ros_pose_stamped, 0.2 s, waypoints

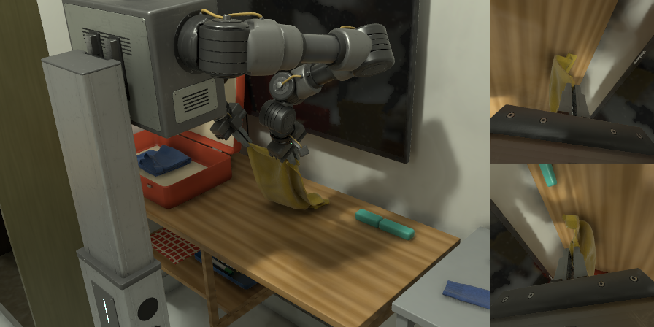R 430 -100 994, 50 22 -84, -86 5 -51, 6. L 428 95 994, 51 -21 -84, 86 6 51, 4. Base. Camera -670 -1122 1727, 60 67 -44, 72 -69 -7
right_pose: {position: {x: 0.4305, y: -0.0996, z: 0.9939}, orientation: {x: -0.679, y: 0.676, z: -0.107, w: 0.265}}
right_gripper: {position: 0.0065}
left_pose: {position: {x: 0.4284, y: 0.0952, z: 0.9939}, orientation: {x: 0.676, y: 0.679, z: 0.110, w: 0.264}}
left_gripper: {position: 0.0039}
base: {forward: 0.0000, left: 0.0000, turn_left: 0.000}

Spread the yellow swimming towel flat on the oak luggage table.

right_pose: {position: {x: 0.4023, y: -0.0994, z: 0.9720}, orientation: {x: -0.684, y: 0.680, z: -0.093, w: 0.245}}
right_gripper: {position: 0.0072}
left_pose: {position: {x: 0.4009, y: 0.0955, z: 0.9719}, orientation: {x: 0.680, y: 0.683, z: 0.097, w: 0.247}}
left_gripper: {position: 0.0000}
